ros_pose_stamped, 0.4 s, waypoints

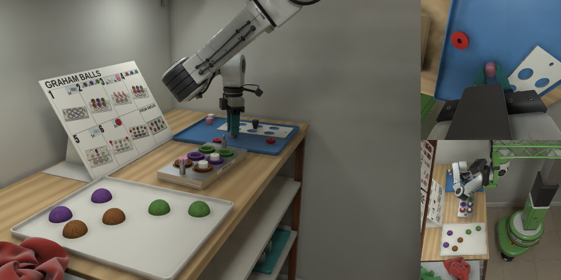R 606 -284 33, 0 0 -100, 64 -77 0, 25. Base. Camera 128 958 448, 39 -86 -32, -91 -41 -1
pose: {position: {x: 0.6063, y: -0.2843, z: 0.0328}, orientation: {x: -0.941, y: -0.338, z: 0.001, w: 0.001}}
gripper: {position: 0.0254}
base: {forward: 0.0000, left: 0.0000, turn_left: 0.000}

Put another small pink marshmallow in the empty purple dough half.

pose: {position: {x: 0.6078, y: -0.2370, z: 0.0708}, orientation: {x: -0.941, y: -0.338, z: 0.000, w: 0.000}}
gripper: {position: 0.0224}
base: {forward: 0.0001, left: 0.0000, turn_left: 0.000}
